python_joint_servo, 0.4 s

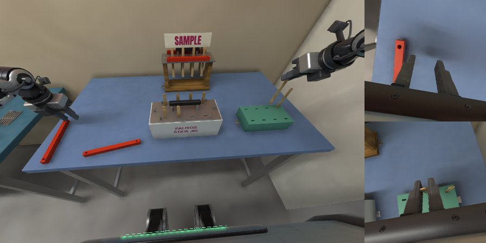R joints 101 84 -95 106 -103 60 26, 504 -423 206, 62 0 -78, 0 -100 0, 11. L joints 56 63 -54 77 -108 82 12, 504 457 52, 17 1 -99, 6 -100 0, 36. Torso joints 376. Base. Head -4 50. Camera 117 -6 444, 64 -4 -76, -7 -100 0
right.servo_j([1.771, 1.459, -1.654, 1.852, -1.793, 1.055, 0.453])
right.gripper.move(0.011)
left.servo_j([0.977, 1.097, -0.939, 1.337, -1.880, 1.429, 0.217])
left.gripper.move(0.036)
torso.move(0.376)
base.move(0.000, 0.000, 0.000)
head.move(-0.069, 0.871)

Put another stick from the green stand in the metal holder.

right.servo_j([1.846, 1.387, -1.550, 2.007, -1.798, 1.265, 0.654])
right.gripper.move(0.000)
